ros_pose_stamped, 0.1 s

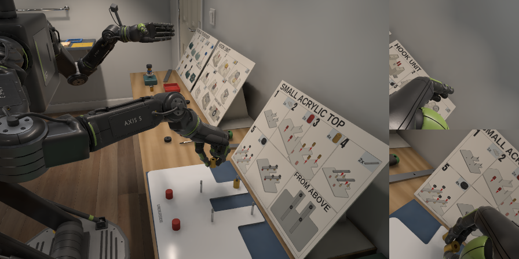R 528 -344 105, 8 2 -100, 98 16 8, 9, tips 16 36 124, 24 58 125, 6 60 125, -10 43 56, -22 41 51. L 473 185 367, 44 -90 7, -90 -44 -4, 96, tips 15 12 123, 21 -106 124, 4 -106 125, -13 -107 122, -28 -104 102. Base. Camera 327 -957 544, 21 86 -47, 97 -24 0
right_pose: {position: {x: 0.5281, y: -0.3436, z: 0.1049}, orientation: {x: 0.648, y: 0.761, z: 0.033, w: 0.026}}
right_gripper: {position: 0.0087}
right_thumb: {thumb_x: 0.0157, thumb_y: 0.0356, thumb_z: 0.1238}
right_index: {index_x: 0.0239, index_y: 0.0581, index_z: 0.1248}
right_middle: {middle_x: 0.0061, middle_y: 0.0604, middle_z: 0.1251}
right_ring: {ring_x: -0.0101, ring_y: 0.0433, ring_z: 0.0557}
right_little: {little_x: -0.0218, little_y: 0.0414, little_z: 0.0513}
left_pose: {position: {x: 0.4729, y: 0.1849, z: 0.3671}, orientation: {x: 0.571, y: -0.374, z: 0.628, w: 0.373}}
left_gripper: {position: 0.0960}
left_thumb: {thumb_x: 0.0150, thumb_y: 0.0120, thumb_z: 0.1231}
left_index: {index_x: 0.0211, index_y: -0.1056, index_z: 0.1242}
left_middle: {middle_x: 0.0039, middle_y: -0.1062, middle_z: 0.1253}
left_ring: {ring_x: -0.0126, ring_y: -0.1069, ring_z: 0.1215}
left_little: {little_x: -0.0281, little_y: -0.1044, little_z: 0.1022}
base: {forward: 0.0000, left: 0.0000, turn_left: 0.000}

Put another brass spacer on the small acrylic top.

right_pose: {position: {x: 0.5555, y: -0.3920, z: 0.1032}, orientation: {x: 0.707, y: 0.706, z: 0.031, w: 0.027}}
right_gripper: {position: 0.0000}
right_thumb: {thumb_x: 0.0158, thumb_y: 0.0496, thumb_z: 0.1188}
right_index: {index_x: 0.0226, index_y: 0.0521, index_z: 0.1227}
right_middle: {middle_x: 0.0057, middle_y: 0.0519, middle_z: 0.1215}
right_ring: {ring_x: -0.0104, ring_y: 0.0427, ring_z: 0.0558}
right_little: {little_x: -0.0214, little_y: 0.0414, little_z: 0.0513}
left_pose: {position: {x: 0.4729, y: 0.1850, z: 0.3669}, orientation: {x: 0.571, y: -0.374, z: 0.628, w: 0.373}}
base: {forward: 0.0000, left: 0.0001, turn_left: 0.000}
